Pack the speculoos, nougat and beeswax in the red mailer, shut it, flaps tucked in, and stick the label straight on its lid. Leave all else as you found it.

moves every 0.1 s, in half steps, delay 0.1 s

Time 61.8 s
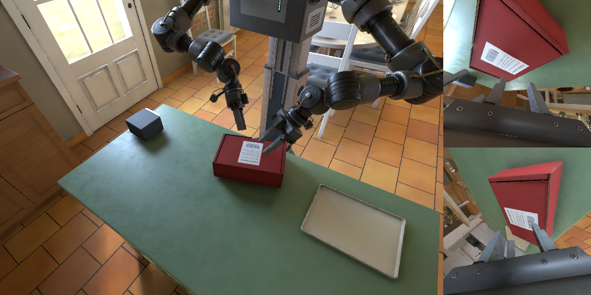C545 R505641414519571432521565573069e436583495 L528642389434574489515500401060e637588396

R434474547 L580474505
R458482530 L551482505
R483492513 L519492503
hold
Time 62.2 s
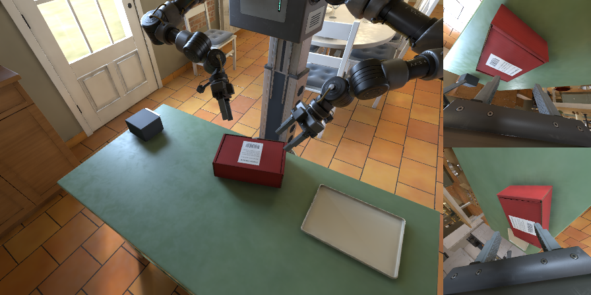C545 R496637420520571432521565573069e428580502 L539638390434574490515500401070e647575397

hold
hold
hold
hold
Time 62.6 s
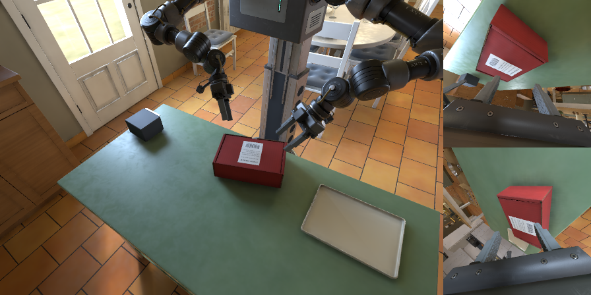C545 R496637420520571432521564574069e428580502 L539638390434574490515500401070e647575397

R501498502 L499498504
R501500502 L499500502
hold
hold
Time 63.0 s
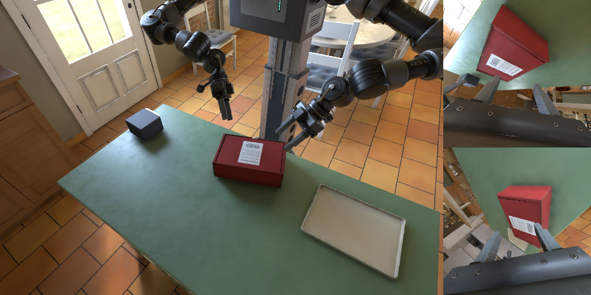C545 R496637420520571432521564574069e428580502 L539638390434574490515500401070e647575397

hold
L475514509500500500460
L452530515500500500460
L439538519500500500460
L441538518500500500460
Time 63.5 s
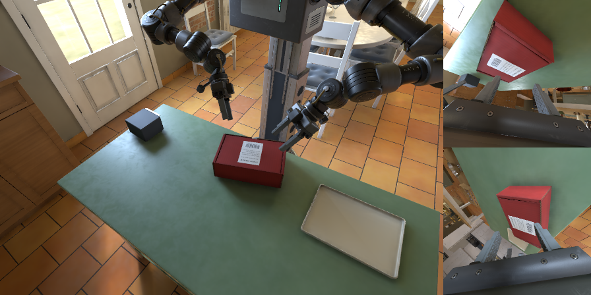C545 R496637421520571432521565574069e428580502 L533642392434574490515500401054e640587397

L445538519500500500460
L453540517500500500468
L462542513
L471544508
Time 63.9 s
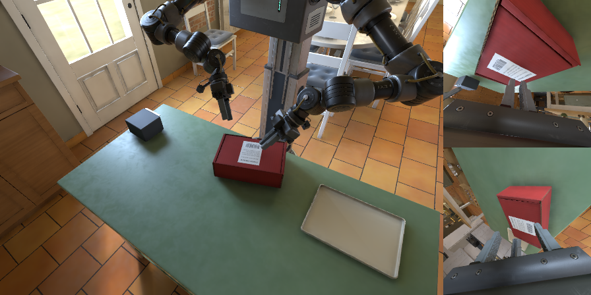C545 R496637421520571432521564574069e428580502 L523649395434574490515500401004e632597399

L485540506
L497534503
L502520499
hold
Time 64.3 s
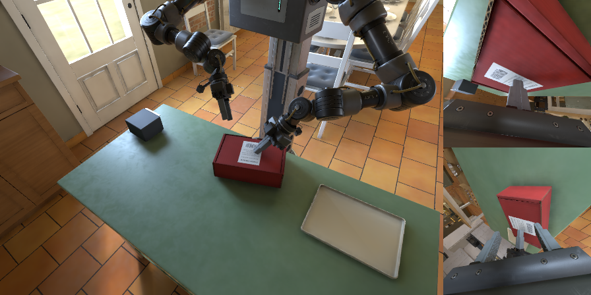C545 R496637420520571432521564574069e428580502 L519657396434574490515500401000e629604402

hold
hold
L506474500
L517440502501498498540
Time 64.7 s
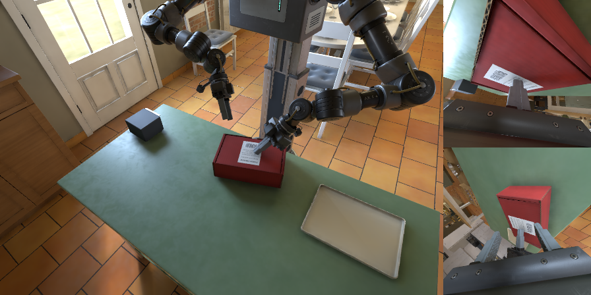C545 R496637421520571432521565574069e428580502 L519657397433574490515500401000e630603402

R500498500 L535424501500498500540
L559440504500500500540
L576456506500502500540
L585466506500500500540
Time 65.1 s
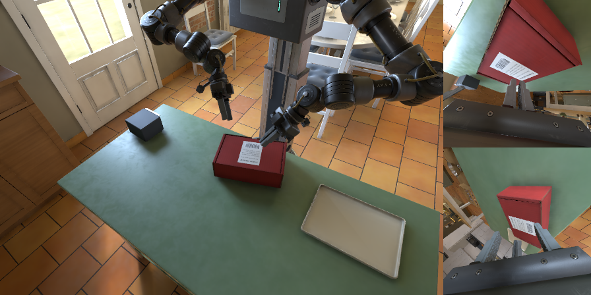C545 R496637420520571432521564574069e428580502 L526646397434574489516500401014e636593398

L586470505500500500540
L578474505500500500528
L549482503
hold
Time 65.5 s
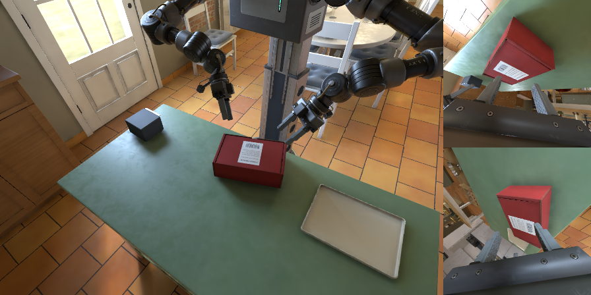C545 R496637421520571432521565574069e428580502 L545639398434575489516500401071e652569399

hold
hold
L500500500
hold
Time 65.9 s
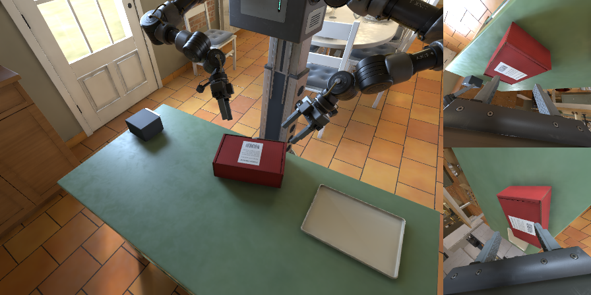C545 R496637420520571432521564574069e428580502 L546638398434574489516500401071e652568399

hold
hold
hold
hold
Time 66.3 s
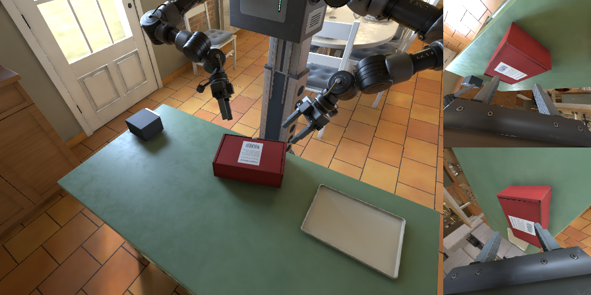C545 R496637421520571432521565574069e428580502 L546638398434574489516500401071e652568399

hold
hold
hold
hold
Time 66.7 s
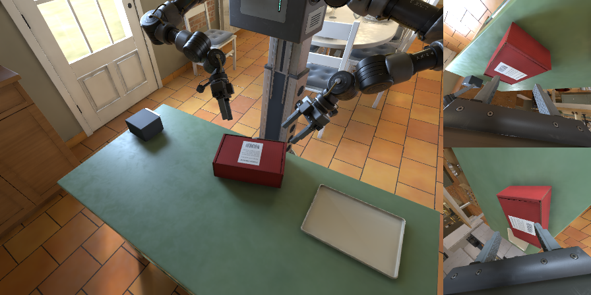C545 R496637421520571432521565574069e428580502 L546638398434574489516500401071e652568399

hold
hold
hold
hold
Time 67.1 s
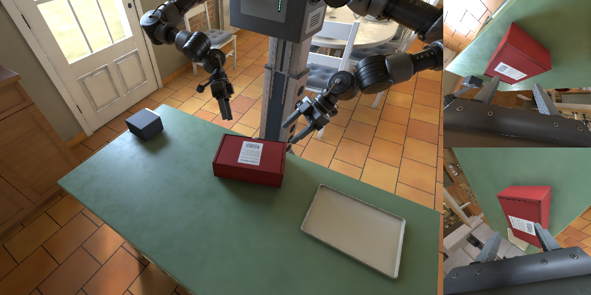C545 R496637421520571432521564574069e428580502 L546638398434574489516500401071e652568399

done
